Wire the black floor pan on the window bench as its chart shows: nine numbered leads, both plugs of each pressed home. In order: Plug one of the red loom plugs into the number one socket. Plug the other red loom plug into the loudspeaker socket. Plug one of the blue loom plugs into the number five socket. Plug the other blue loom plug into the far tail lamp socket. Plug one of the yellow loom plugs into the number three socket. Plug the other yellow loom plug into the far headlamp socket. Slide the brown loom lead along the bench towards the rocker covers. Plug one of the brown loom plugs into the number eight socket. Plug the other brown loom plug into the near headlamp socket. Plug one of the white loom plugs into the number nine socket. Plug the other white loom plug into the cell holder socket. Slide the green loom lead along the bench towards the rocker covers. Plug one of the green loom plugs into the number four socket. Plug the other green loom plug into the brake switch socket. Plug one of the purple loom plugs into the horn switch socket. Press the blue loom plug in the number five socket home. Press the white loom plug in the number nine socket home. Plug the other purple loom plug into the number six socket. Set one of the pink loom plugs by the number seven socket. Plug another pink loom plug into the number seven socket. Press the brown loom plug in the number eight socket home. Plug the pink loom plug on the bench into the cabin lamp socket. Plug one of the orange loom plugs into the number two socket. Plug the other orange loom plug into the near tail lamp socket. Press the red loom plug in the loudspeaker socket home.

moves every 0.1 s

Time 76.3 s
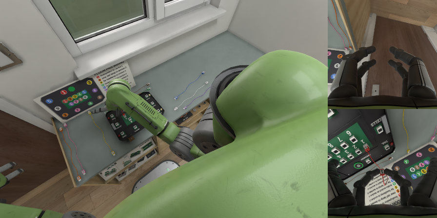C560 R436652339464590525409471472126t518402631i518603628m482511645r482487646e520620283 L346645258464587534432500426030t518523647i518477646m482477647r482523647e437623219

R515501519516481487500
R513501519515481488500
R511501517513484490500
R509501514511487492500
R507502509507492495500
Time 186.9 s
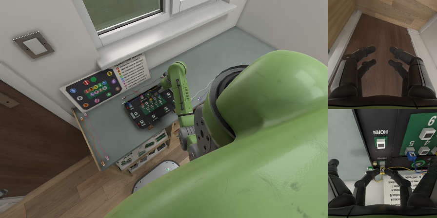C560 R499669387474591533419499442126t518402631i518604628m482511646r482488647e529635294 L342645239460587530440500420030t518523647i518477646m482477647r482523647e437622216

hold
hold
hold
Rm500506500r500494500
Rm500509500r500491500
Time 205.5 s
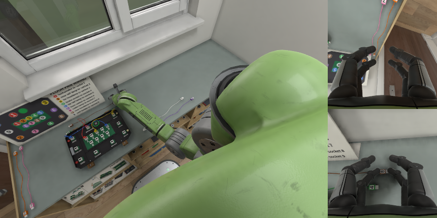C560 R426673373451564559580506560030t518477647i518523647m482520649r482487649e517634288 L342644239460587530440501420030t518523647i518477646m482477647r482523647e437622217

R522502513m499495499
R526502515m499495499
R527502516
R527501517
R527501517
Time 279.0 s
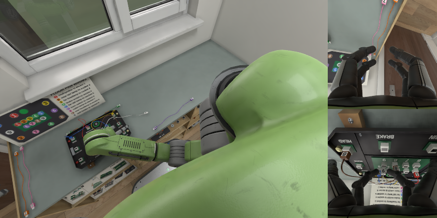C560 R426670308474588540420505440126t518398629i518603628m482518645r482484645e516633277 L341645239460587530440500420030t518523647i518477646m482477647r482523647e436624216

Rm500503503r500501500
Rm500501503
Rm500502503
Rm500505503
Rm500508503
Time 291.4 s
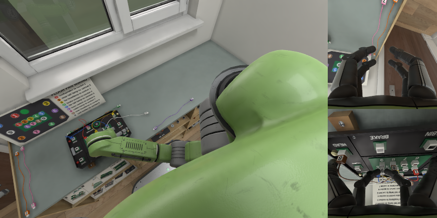C560 R425671308470586541418498444126t518402631i518603628m482511645r482488645e518635276 L342646239460587530440501420030t518523647i518477646m482477647r482523647e436624217

Rm500510500
Rm500511501r500492499
Rm500512502r500500501
Rm500511504r500503501
Rm500506504
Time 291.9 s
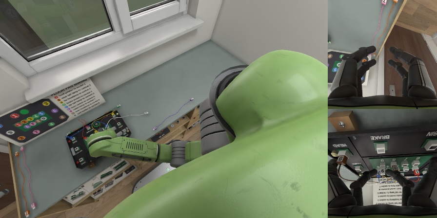C560 R425671308470586541417498444126t518402631i518603628m482515643r482480645e518636276 L341646239460587530440500420030t518523647i518477646m482477647r482523647e436624216

Rm500502503r500503500
Rm500499502r500502500
Rm500498502
hold
Rm500501502
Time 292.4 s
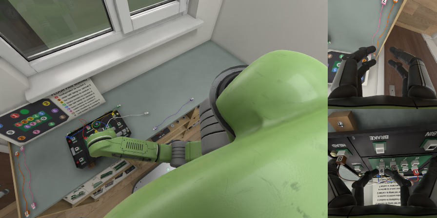C560 R425671308470586541417498444126t518402631i518603628m482511645r482483645e518636276 L342646239460587530440501420030t518523647i518477646m482477647r482523647e436624217

Rm500504502
Rm500508501
R501500500m500510500
R501498500500499499500m500509499
R500495501m500510499
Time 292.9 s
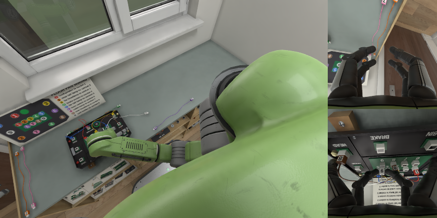C560 R425671308470586541418498443126t518402631i518603628m482514645r482484645e518635276 L342646239460587530440500420030t518523647i518477646m482477647r482523647e436624216

R499493501501498500500m500509500
R499492501501498500500m500505502
R500493501m500498502
R501495501m500493502
Rm500493501r500500501
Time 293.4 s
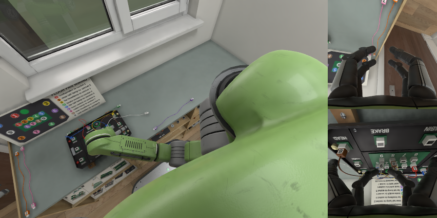C560 R424668308470586541419499441126t518402631i518603628m482519646r482484645e518635276 L342646239460587530440501420030t518523647i518477646m482477647r482523647e436624216

hold
hold
Rr500502500
Rm500491499r500510499
Rr500510499
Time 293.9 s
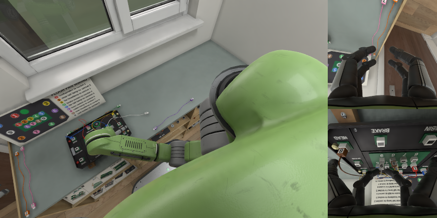C560 R425668308470586541419499442126t518402631i518603628m482511646r482488646e518635276 L342646239460587530440501420030t518523647i518477646m482477647r482523647e436624216

Rm500493499
R501499500500499500500m500495499r500506499
Rm500494498r500508498
R501500500500500500500m500492497r500509498
Rm500491496r500510497
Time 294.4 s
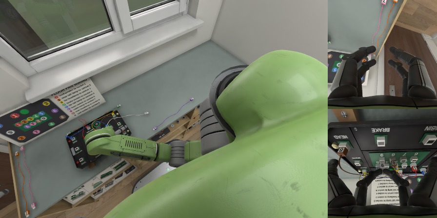C560 R424668308470586541419499441126t518402631i518603628m482508647r482493646e517635276 L342646239460587530440501420030t518523647i518477646m482477647r482523647e436624216

Rm500489495r500511496
Rm500487493r500511495
hold
hold
hold
R502501499
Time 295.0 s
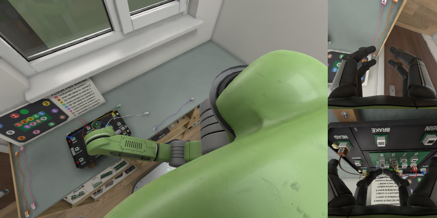C560 R424668308470586541419499441126t518402631i518603628m482508646r482493646e517635276 L342646239460587530440501420030t518523647i518477646m482477647r482523647e436624216

hold
hold
R502500500
hold
hold
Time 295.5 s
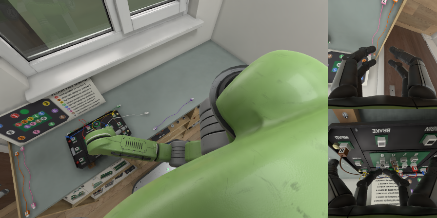C560 R425668308470586541419499441126t518402631i518603628m482508646r482493646e518635276 L342646239460587530440501420030t518523647i518477646m482477647r482523647e436624216

Rm500497499r500501499
Rm500495498r500502498
Rm500493497r500502497
Rm500491496r500503496
Rm500490496r500505496
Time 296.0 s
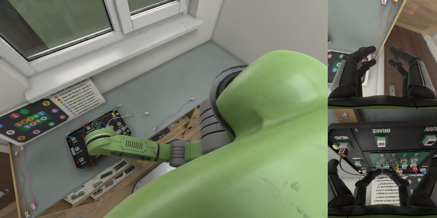C560 R425668308470586541419499441126t518402631i518603628m482507646r482491645e518635276 L342646239460587530440501420030t518523647i518477646m482477647r482523647e436624216

R502500500m500490496r500508496
R502501500
hold
R502502499
R502503499
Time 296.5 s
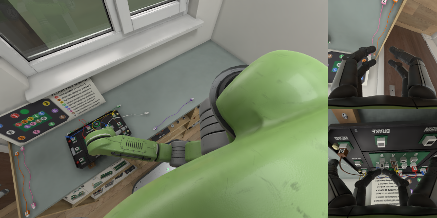C560 R425668308469586541419499441126t518402631i518603628m482506645r482491645e518635276 L342646239460587530440501420030t518523647i518477646m482477647r482523647e436624216

R502504499
R502505500m500499500r500506501
R502504500r500508501
hold
Rm500497498r500509499
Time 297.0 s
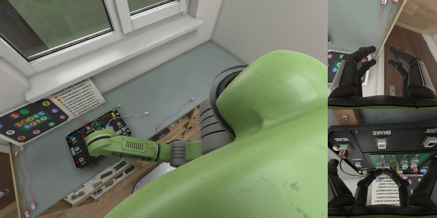C560 R425668308469586541419499441126t518402631i518603628m482509647r482494647e518635276 L342646239460587530440501420030t518523647i518477646m482477647r482523647e436624216

Rm500494497r500508497
Rm500491495r500507496
hold
Rm500495498r500499498
R501502499m500493498r500498498
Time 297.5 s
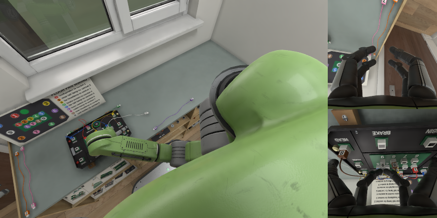C560 R425669308470586541419499441126t518402631i518603628m482509646r482493646e518635276 L342646239460587530440501420030t518523647i518477646m482477647r482523647e436624216

R501503499500500500500m500490497r500498498
R501505499m500489496r500501497
R502506500m500490496r500504497
R503508500m500491497r500509498
R503509501
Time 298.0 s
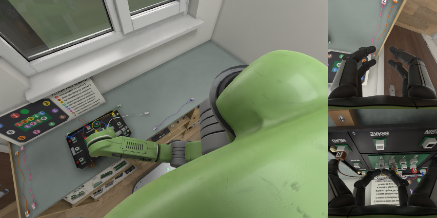C560 R424669308469585542419499441126t518402631i518603628m482505645r482489645e519635277 L342646239460587530440501420030t518523647i518477646m482477647r482523647e436624217

hold
Rm500501500r500508500
Rm500501500r500508500
Rm500501499
Rm500499499r500509500
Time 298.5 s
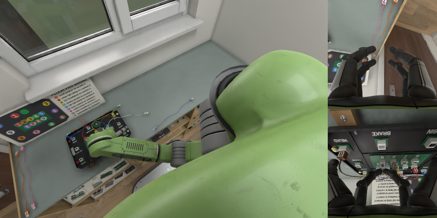C560 R425669308469585542419499442126t518402631i518603628m482509646r482493646e518636276 L341646239460587530440501420030t518523647i518477646m482477647r482523647e436624217

Rm500496498r500509499
Rm500493498r500509498
R500508498
R500505499
R501503499
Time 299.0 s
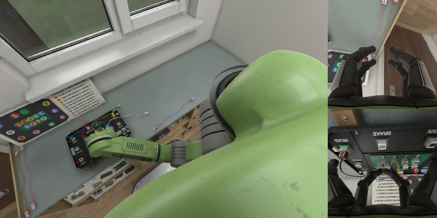C560 R425669308469585542419499442126t518402631i518603628m482510646r482494647e518635276 L341646239460587530440500420030t518523647i518477646m482477647r482523647e436624217

R501500500
R501499500
Rm500494498r500497498
Rm500490496r500493499
Rm500487495r500492499
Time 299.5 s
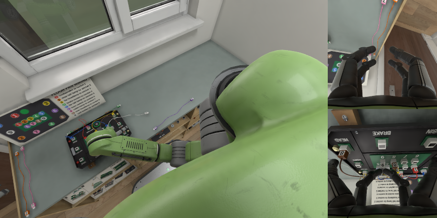C560 R425669308470586541419499441126t518402631i518603628m482508646r482491646e519635276 L342646239460587530440501420030t518523647i518477646m482477647r482523647e436624216

Rm500486494r500498499
Rm500507499r500490500
Rm500508499r500490501
Rm500508499r500491501
Rm500510500
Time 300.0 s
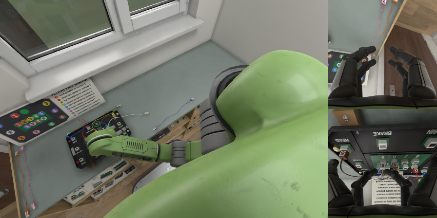C560 R425669308470586541419500441126t518402631i518603628m482512644r482480647e519635276 L342646239460587530440500420030t518523647i518477646m482477647r482523647e436624216

Rm500511502
Rm500508502
hold
hold
R501499500
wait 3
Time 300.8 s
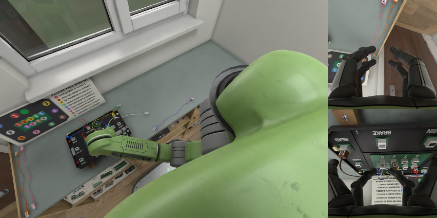C560 R425669308470586541419500441126t518402631i518603628m482521646r482479647e519635276 L342646239460587530440501420030t518523647i518477646m482477647r482523647e436624216

R501495500
R501489500
R502478499
R501468499
R500458499e486493501
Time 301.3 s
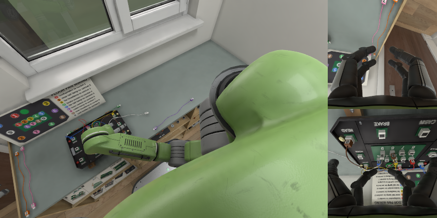C560 R425659308469586541419499441126t518402631i518603628m482521646r482479647e517633276 L342646239460587530440501420030t518523647i518477646m482477647r482523647e436624216

R500455500e482492501
R501461500
R501471500
R501485500
R501494500
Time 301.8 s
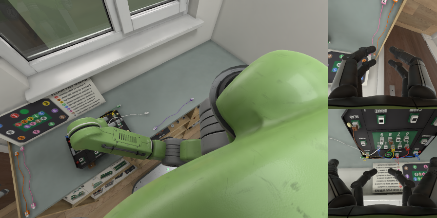C560 R425644308469586541419499441126t518402631i518603628m482521646r482479647e511629277 L342646239460587530440501420030t518523647i518477646m482477647r482523647e436624216

hold
hold
Lt500512500i500490500m500505500r500495500
Lt500527501i500482502
Li500482502
Lt500524499i500482501
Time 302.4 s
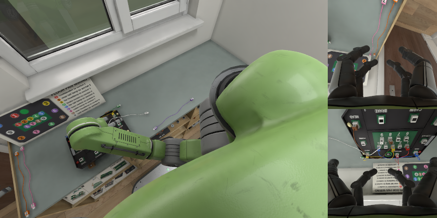C560 R425644308470586541419500441126t518402631i518603628m482521646r482479647e510629277 L342646239460587530440501420071t518547648i518461648m482482647r482518647e436624216

Lt500524496i500481499
Lt500525494i500481498
Lt500519495i500481497
Lt500513496i500481496
Lt500509498i500482495
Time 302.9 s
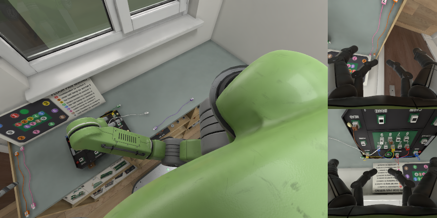C560 R425644308470586541419500441126t518402631i518603628m482521646r482479647e510629277 L342646239460587530440501420126t518577642i518434645m482482647r482518647e436624216

Lt500508498i500482494
Lt500507498i500484494
Lt500508497i500488495
R502499500 L502499501t500508497i500491496
R507499504 L506499506500499498500t500507497i500492497
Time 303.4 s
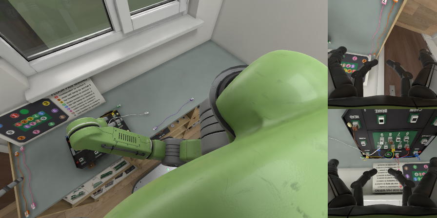C560 R425644308470586541419500441126t518402631i518603628m482521646r482479647e510629277 L342646240460587530440501420126t518590638i518414638m482482647r482518647e437624216

R514500510500501500500 L511500513499498496500t500507496i500494497
R525500520 L518502525499496492500t500508495i500494497
R534500528500502500500 L526503536498494488500t500507495i500494497
R543500536 L533503547498493485500t500506496
R549500540500503500500 L538504552498492483500t500505496i500495497
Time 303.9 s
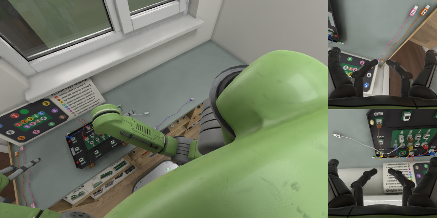C560 R441644322470586541418499443126t518402631i518603628m482521646r482479647e520631278 L354648257475594525449509414126t518600631i518404634m482482647r482518647e437621220

R552500543 L541504554498492482500t500504497i500495497
R552500543500503500500 L542503554497492481500i500495496
R552500543501503499500 L543503553498491481500i500495496
R552500543501503499500e512504494 L544502552498491481500i500496497e492481520
R552501543501503499500e505505496 L546501550498491480500t500499500e491484521
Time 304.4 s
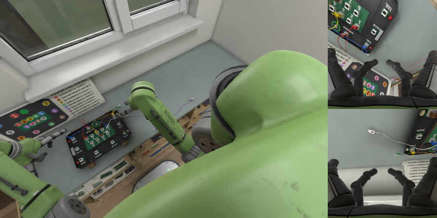C560 R467644344472586542416499446126t518402631i518603628m482521646r482479647e532633275 L376650284503598518468518407126t518603629i518396628m482482647r482518647e435611228

R552501543501503499500 L547499548498491480500e491486522
R552500543500503499500 L548497547498491480500t500498501e492488522
R552499543500503499500 L549496546498491480500t500497502
R552501543501503499500e494503518 L550497544498491480500
R552501544501503499500e495504524 L552498542499490480500t500499500
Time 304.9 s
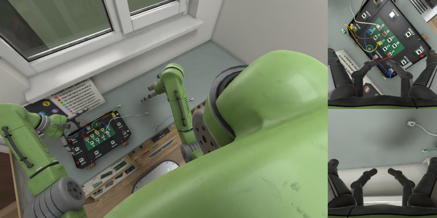C560 R494645366474586543413499450126t518402631i518603628m482521646r482479647e531634278 L402649308533593516491520402126t518599631i518396628m482482647r482518647e431604239

R552500544501503499500 L553498540499490480500t500501500
R551499543500503499500 L553498538498490480500
R547501538500503499500 L554501536498491480500t500498501
R540500532501503499500 L555503535499491480500t500499500
R529499523 L555507532499490480500t500500499
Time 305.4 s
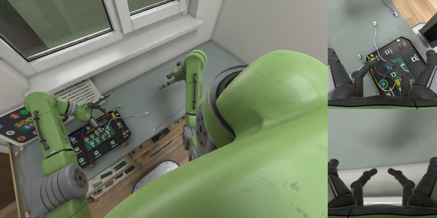C560 R517646386476587544411499454126t518402631i518603628m482521646r482479647e532632292 L430650327559578520514515402126t518599631i518396628m482482647r482518647e433602248

R519499515 L555511529499490480500t500500499
R509499507 L554517526499490481500t500499500
L553521524499491482500t500499501
L549526521499492483500
R499499499500501500500 L542528518499492485500
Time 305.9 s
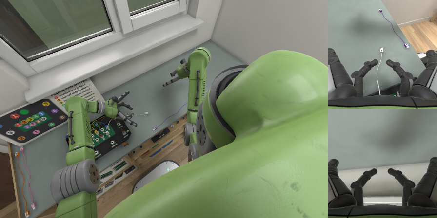C560 R520646389477587545411500454126t518402631i518603628m482521646r482479647e532632295 L460662342578556528532502405126t518599631i518396628m482482647r482518647e438611254

L532527514500493489500
L522524509501495493500t500501500
L511517504501497496500
L503511501
L499505500t500502498
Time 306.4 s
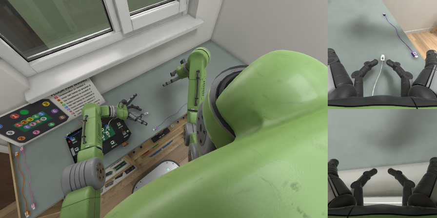C560 R520646389477587545411500455126t518402631i518603628m482521646r482479647e532632295 L466670345581550531536500407126t518600631i518396628m482482647r482518647e439614255

L499502499
hold
Lt500499501
Lt500498501
hold
Lt500499500
Lt500499500
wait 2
R499498498 L499499498
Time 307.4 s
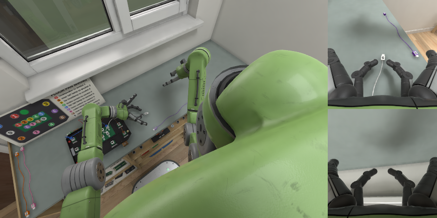C560 R520646389477587545411500455126t518402631i518603628m482521646r482479647e532632295 L466670345580550532537500407126t518598631i518396628m482482647r482518647e439615255

hold
L499499498
hold
hold
hold
L503502500500501500500
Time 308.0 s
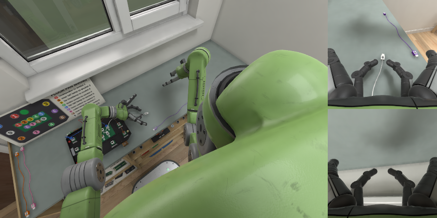C560 R520645389477587545411500455126t518402631i518603628m482521646r482479647e532632295 L466670344581550532537500407126t518598631i518396628m482482647r482518647e439615255

L506505501500502500500
L510508502500504501500
L512509503500504501500
L511510502500503501500
L507509500500502500500
